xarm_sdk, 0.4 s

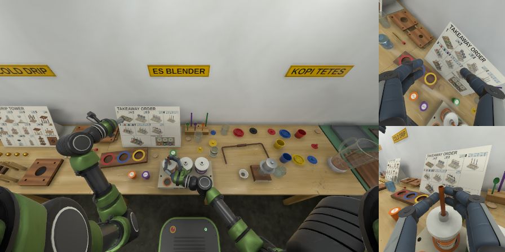R 442 114 171, 82 57 -6, 58 -82 0, 6, tips 0 -12 145, 12 11 146, -12 11 147. L 522 365 366, 64 25 -73, 59 -77 25, 71, tips 0 45 145, 12 -44 146, -12 -44 146. Base. Head 0 52. Camera 108 1 896, 62 0 -78, 0 -100 0
right.set_servo_cartesian([442.0, 114.2, 170.5, 175.4, -86.6, 39.7])
right.set_gripper_position(39)
right.move_thumb(0.0, -11.7, 145.4)
right.move_index(11.5, 11.2, 146.4)
right.move_middle(-11.5, 11.1, 147.0)
left.set_servo_cartesian([521.9, 364.6, 365.8, 161.1, -39.6, 49.7])
left.set_gripper_position(482)
left.move_thumb(0.0, 44.7, 145.3)
left.move_index(11.5, -43.7, 146.5)
left.move_middle(-11.5, -44.0, 146.2)
base.move(0.0, 0.0, 0.0)
head.move(-0.1, 51.6)

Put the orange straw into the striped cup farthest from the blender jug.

right.set_servo_cartesian([435.3, 93.2, 203.5, 175.1, -86.5, 39.4])
right.set_gripper_position(124)
right.move_thumb(0.0, -21.1, 145.5)
right.move_index(11.5, 20.5, 146.5)
right.move_middle(-11.5, 20.5, 147.1)
left.set_servo_cartesian([522.0, 364.6, 365.8, 161.1, -39.6, 49.7])
left.set_gripper_position(489)
left.move_thumb(0.0, 45.5, 145.1)
left.move_index(11.5, -43.9, 146.4)
left.move_middle(-11.5, -44.4, 146.0)
